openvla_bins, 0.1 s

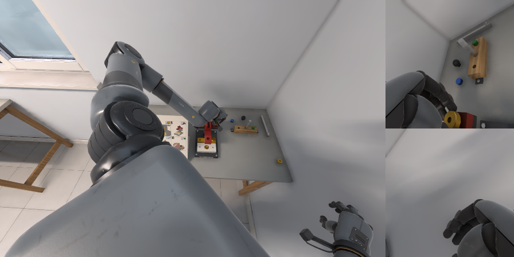R 473 293 442, 37 25 89, 67 -74 -7, 36, tips 17 20 123, 26 73 125, 6 73 124, -13 40 66. L 143 -35 769, -12 43 89, -79 50 -35, 22, tips 17 -28 123, 25 -67 124, 6 -66 124, -13 -40 61. Base. Head 50 55. Camera 1535, 0 -57 -82

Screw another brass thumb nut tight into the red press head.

128 128 128 128 128 128 96 128 128 128 128 128 128 128 128 128 128 128 128 129 128 128 128 107 98 65 128 129 128 128 127 128 128 127 128 128 128 128 128 128 128 128 128
